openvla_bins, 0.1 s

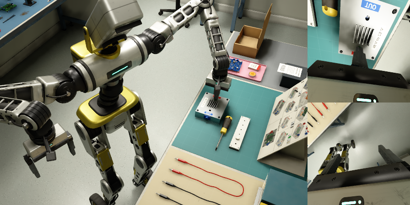R -300 180 966, 2 70 71, -76 48 -45, 110. L 306 -29 1557, 3 70 71, -90 -30 33, 0. Base. Camera 2005, -2 -70 -71

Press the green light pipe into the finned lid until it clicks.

128 128 128 128 128 128 255 129 128 122 128 128 128 0 128 128 128
